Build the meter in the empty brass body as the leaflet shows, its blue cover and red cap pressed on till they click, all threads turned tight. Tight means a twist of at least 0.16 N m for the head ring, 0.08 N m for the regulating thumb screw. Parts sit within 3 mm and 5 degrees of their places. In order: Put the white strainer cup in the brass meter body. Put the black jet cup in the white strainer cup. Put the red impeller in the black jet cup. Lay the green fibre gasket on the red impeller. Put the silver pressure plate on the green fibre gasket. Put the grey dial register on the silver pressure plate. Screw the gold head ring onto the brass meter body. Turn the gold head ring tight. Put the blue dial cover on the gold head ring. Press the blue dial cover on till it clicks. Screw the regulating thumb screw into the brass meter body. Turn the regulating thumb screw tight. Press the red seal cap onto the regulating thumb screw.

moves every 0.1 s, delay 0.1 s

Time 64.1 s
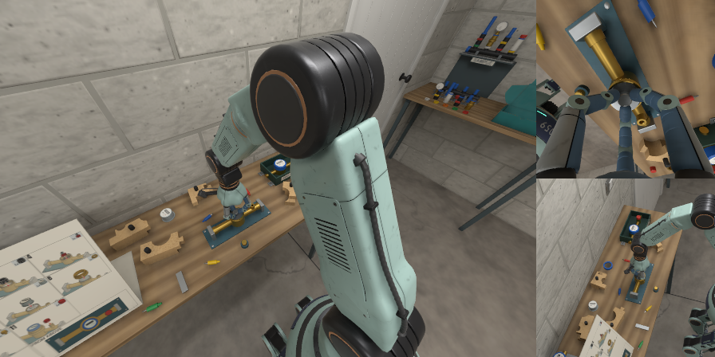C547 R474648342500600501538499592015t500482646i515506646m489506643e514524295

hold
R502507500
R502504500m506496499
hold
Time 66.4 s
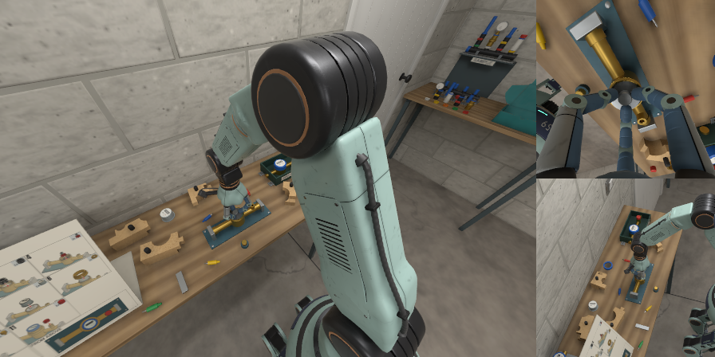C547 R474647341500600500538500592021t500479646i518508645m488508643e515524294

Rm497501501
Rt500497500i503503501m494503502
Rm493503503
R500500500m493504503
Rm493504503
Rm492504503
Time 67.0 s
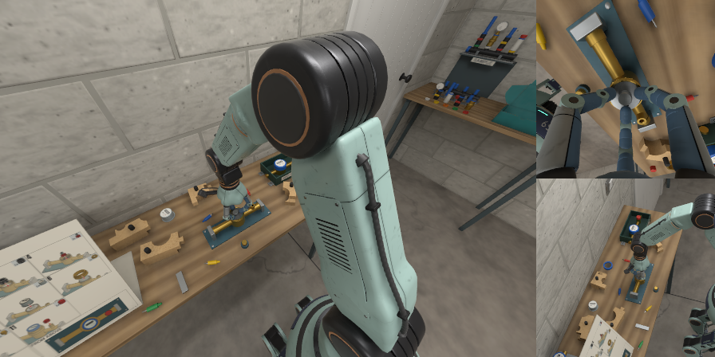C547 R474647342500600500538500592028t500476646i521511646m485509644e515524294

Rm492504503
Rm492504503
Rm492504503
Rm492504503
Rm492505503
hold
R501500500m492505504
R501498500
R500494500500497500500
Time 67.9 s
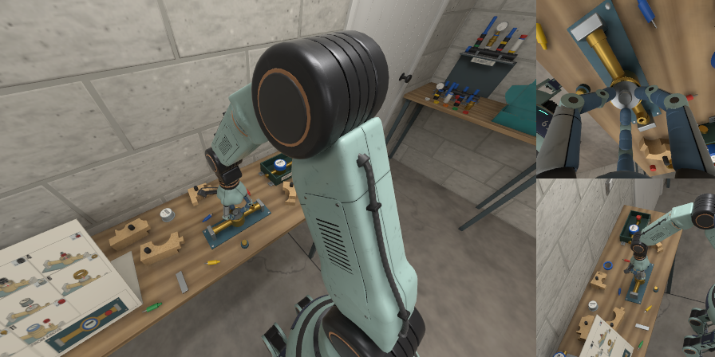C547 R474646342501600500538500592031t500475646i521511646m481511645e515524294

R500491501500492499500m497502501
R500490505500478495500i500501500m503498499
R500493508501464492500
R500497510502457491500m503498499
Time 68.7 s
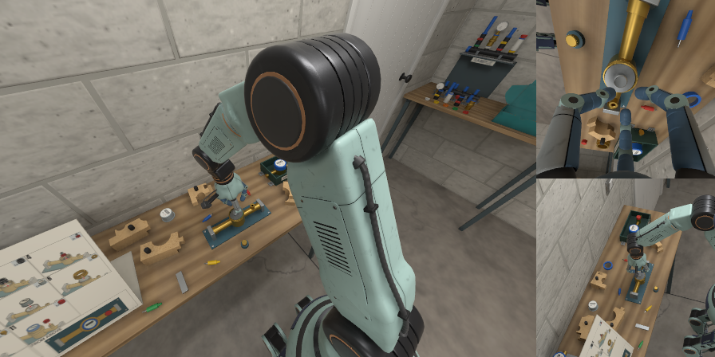C547 R475642347513598511457496590033t500475646i521512646m478513647e513524293

R501500503505473496500
R500500502503485498500
hold
hold
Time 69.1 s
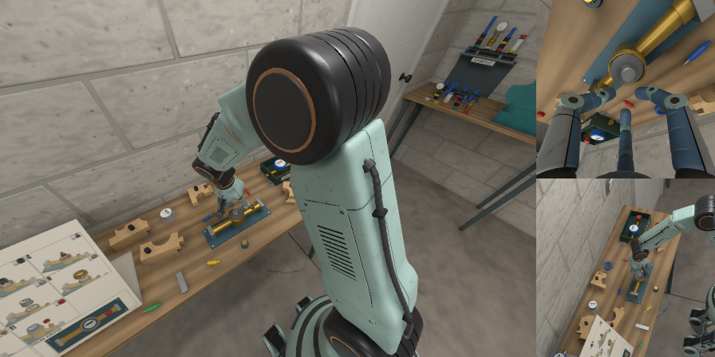C547 R475643349512596524423494564033t500475646i521512646m478513647e514523290

hold
R498501500500492499500t500504501i496498501m505497500
R496501500500484498500
R498501499500488499500t500504500i496498500m505497500
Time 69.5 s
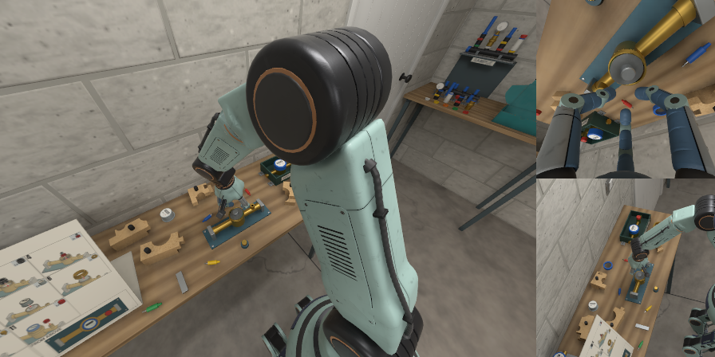C547 R475643349511596524420494560032t500476646i521511647m479512647e514523290

R499502498t500506500i494497500m505497500
R500502498t500506500m505497500
R500502498t500505500i495497500m505497500
R500503498t500505500i494497500m505497500
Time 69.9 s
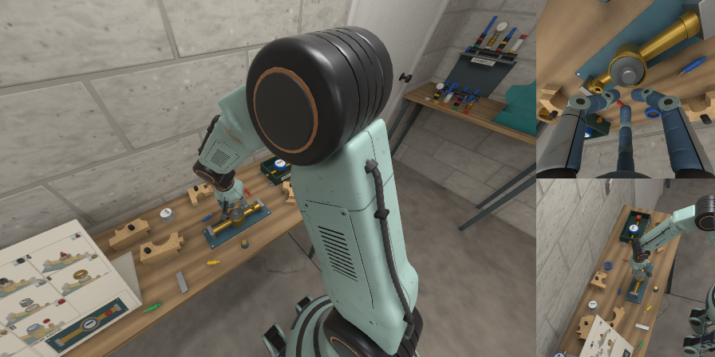C547 R474643349509596525414495551016t500484647i514508647m486508647e514522290

R500503498t500505500i494497500m505497500
R500504498t500505500i494497500m505497500
R500505497t500505499i494497499m505497499
R500505497t500505500i495497499m505497499
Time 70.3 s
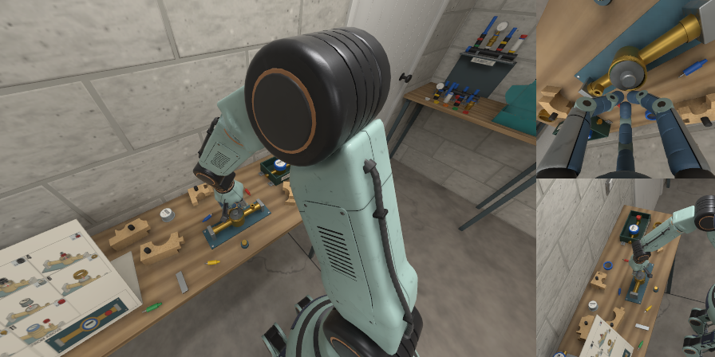C547 R474645348509596525414495551005t500489647i509505647m491505647e514523290

R500505497t500505500
R500506498t500503498i494497497m505497497
R500507499t500508495i487492492m512493492
R500509500t500518489i474484480m525485481
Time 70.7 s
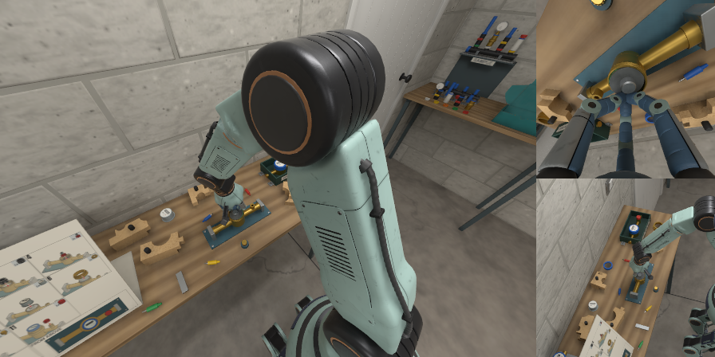C547 R474647347509596525414494551000t500494647i506505648m493504648e513523291

R500510500t500520488i473483478m527484479
R500510500t500515492i479486485m522487485
Rt500510494i484489489m517490489
Rt500506498i489492494m512493494
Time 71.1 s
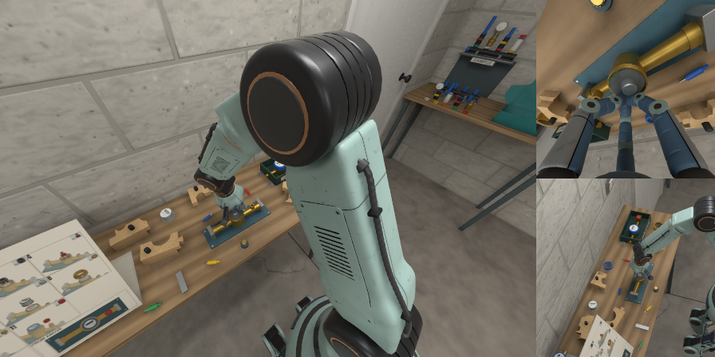C547 R474647347509596526414494551000t500495645i504504647m494503647e512523291

Rt500504498i492493495m509495495
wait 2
R499510500500500496500
R498510501501501492500
R498510501501502489500
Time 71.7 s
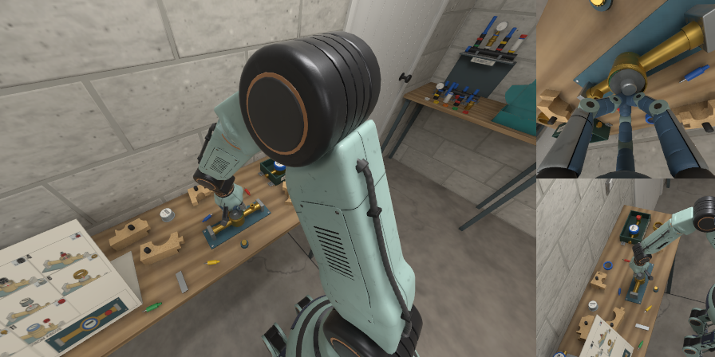C547 R474647347511596526414496551000t500494645i504504646m493504648e511524291

R498510501501502489500i492494496
R499511501501501490500
R500512501501501491500
R501513502501501494500
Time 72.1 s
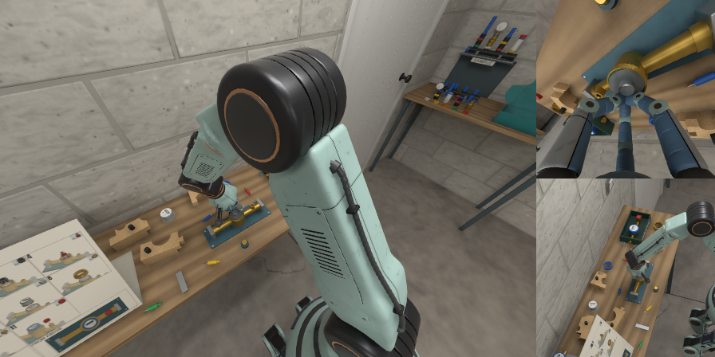C547 R473647347526593528416508553000t500493646i504503646m493503647e505527293

R501514502
R502514502
hold
hold
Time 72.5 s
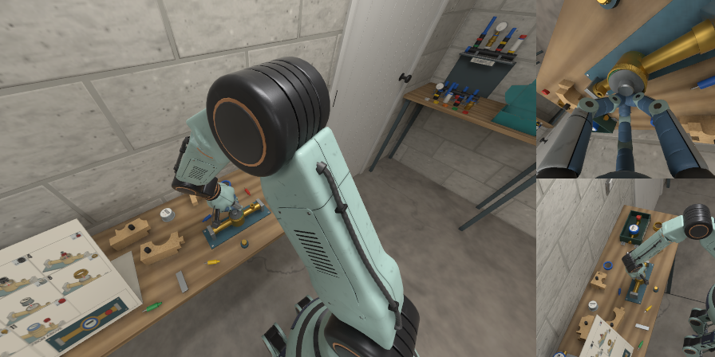C546 R473647347531591529416512554000t500493645i504503646m493503648e503529294

R501506501
R500499500
R500492500t500506498
R501487500t500507497i491494495m511495494
R501490500t500508496i489493493m512494493
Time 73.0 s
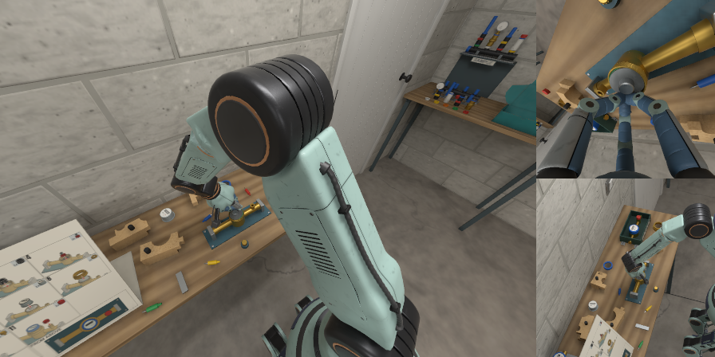C547 R473645347531591528416512554000t500493646i505504647m493503648e505527292

R500496500t500509496i488493493m513494493
Ri487492492m514493492
Rt500510495i486491491m515492491
R500500500499499500500
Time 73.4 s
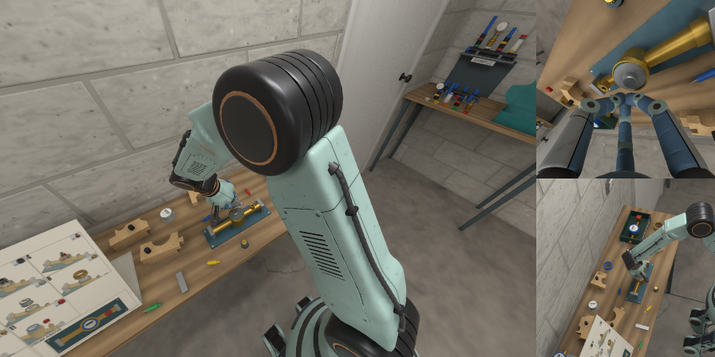C547 R473643347531591528417512554000t500493647i505504647m493503648e506527292

R500499500497495501500t500504497i493495494m509496494
R500497500494489502500t500493499i505502498m497503498
R500495497490483501500t500486500i514507499m488507499
R500494495487479501500t500487501m488508500
